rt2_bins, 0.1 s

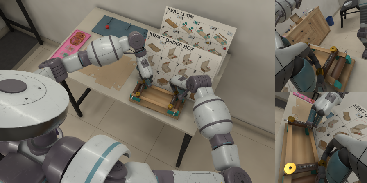R 669 -202 885, 0 -1 -100, 54 84 -1, 8, tips 24 39 132, 26 79 135, 9 54 81. L 661 -11 883, 1 -1 -100, 53 85 0, 8, tips 24 -39 133, 26 -79 135, 9 -54 80. Base. Camera -41 -398 2068, 45 28 -85, 47 -88 -5

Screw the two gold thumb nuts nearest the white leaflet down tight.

0 128 128 128 127 127 144 237 128 128 128 128 130 128 128 128 128 129 128 128 127 128 144 239 129 129 128 128 127 129 128 128 128 128 128 128
